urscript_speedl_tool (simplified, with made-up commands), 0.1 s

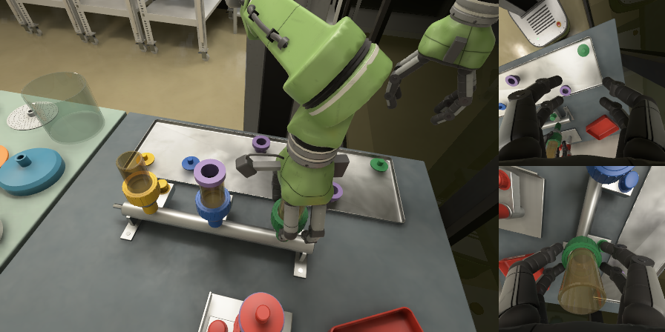R 85 382 225, 0 100 0, -7 0 100, 55, tips 18 -35 146, 18 36 146, -18 37 146, -18 -36 146. L 324 290 409, 0 100 -1, 84 0 -54, 60, tips 18 38 146, 18 -37 146, -18 -38 147, -18 38 147. Base. Camera 518, 3 76 65, 100 -4 0

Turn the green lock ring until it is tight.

right: speedl(in_tool([-0.001, 0.003, 0.001, 0.02, 0.01, -2.16]), a=5)
right: rq_move(144)
right: set_thumb([0.000, 0.000, 0.000])
right: set_index([0.000, 0.000, 0.000])
right: set_middle([0.000, 0.000, 0.000])
right: set_ring([0.000, 0.000, 0.000])
left: speedl(in_tool([0.000, 0.000, 0.000, 0.00, 0.00, 0.00]), a=5)
left: rq_move(133)
left: set_thumb([0.000, 0.000, 0.000])
left: set_index([0.000, 0.000, 0.000])
left: set_middle([0.000, 0.000, 0.000])
left: set_ring([0.000, 0.000, 0.000])
set_base([0.000, 0.000, 0.00])
